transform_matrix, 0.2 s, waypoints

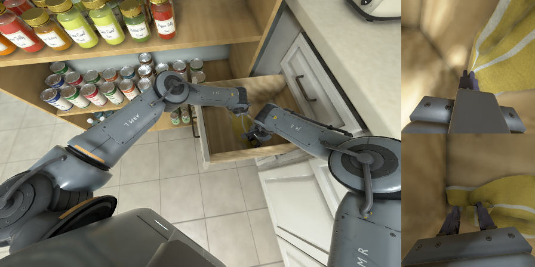R 545 -106 488, -7 -14 -99, 50 85 -16, 40. L 701 36 484, 53 -9 -84, -79 30 -53, 3. Base. Head 31 69. Camera 208 29 1183, 31 19 -93, 52 -85 0
right matrix: -0.861 0.505 -0.066 0.545 0.509 0.849 -0.142 -0.106 -0.015 -0.156 -0.988 0.488; gripper: 0.040
left matrix: -0.299 -0.795 0.528 0.701 -0.950 0.300 -0.085 0.036 -0.091 -0.527 -0.845 0.484; gripper: 0.003
base: 0.000 0.000 0.000
head: 0.548 1.201

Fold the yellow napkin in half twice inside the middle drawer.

right matrix: -0.847 0.530 -0.051 0.546 0.531 0.836 -0.139 -0.104 -0.031 -0.144 -0.989 0.500
left matrix: -0.299 -0.795 0.528 0.701 -0.950 0.300 -0.086 0.035 -0.090 -0.527 -0.845 0.483; gripper: 0.001
